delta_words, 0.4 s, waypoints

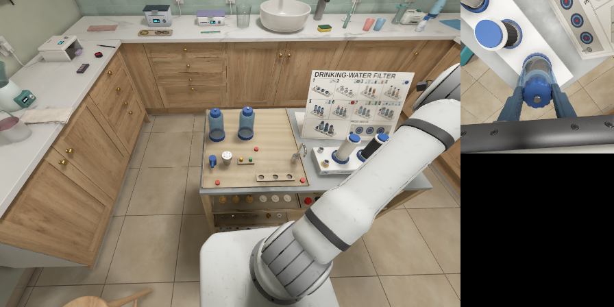R 676 505 490, 1 100 0, 56 0 83, 42. Base. Camera 702, 0 80 61, 100 0 0

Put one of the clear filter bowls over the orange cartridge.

R down 1 cw 51 tipleft 1 close 10 B500500500
